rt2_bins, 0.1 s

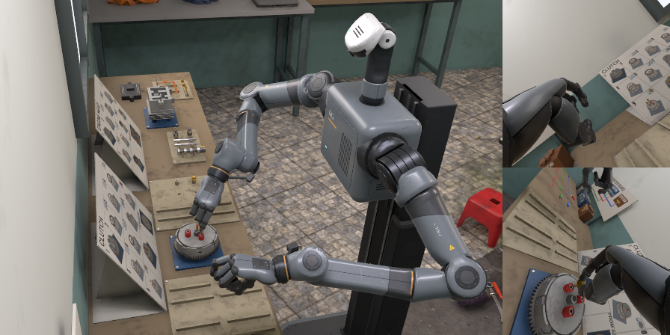R 517 -23 116, 34 -1 -94, 46 87 16, 0, tips 16 34 123, 24 56 124, 6 45 64, -14 43 56. L 529 306 198, 64 -12 -75, -74 14 -66, 13, tips 17 -26 108, 26 -67 110, 6 -44 75, -13 -40 67. Base. Camera 731 1221 1154, -23 -80 -55, -97 25 4

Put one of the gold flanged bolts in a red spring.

0 128 128 128 129 128 128 255 128 128 128 128 128 128 128 128 128 128 128 128 128 128 128 128 128 128 220 128 128 128 128 128 128 128 128 128 128 128 128 128 128 128
